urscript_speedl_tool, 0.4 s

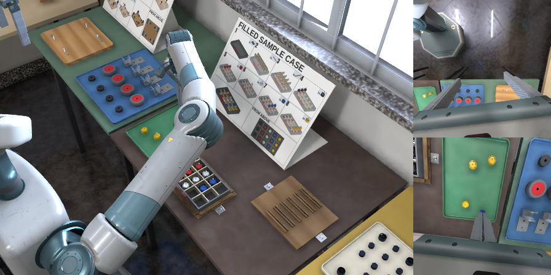R -86 1057 1111, 0 100 1, -59 0 80, 2. L -606 817 1199, 0 100 0, -70 0 71, 128. Base. Camera 1093, 0 74 68, 100 1 0

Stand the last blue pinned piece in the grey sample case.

speedl(in_tool([0.011, -0.020, -0.072, 0.00, 0.00, 0.00]), a=5) # right
rq_move(255) # right
speedl(in_tool([0.000, 0.000, 0.000, 0.00, 0.00, 0.00]), a=5) # left
rq_move(0) # left
set_base([0.000, 0.000, 0.000])
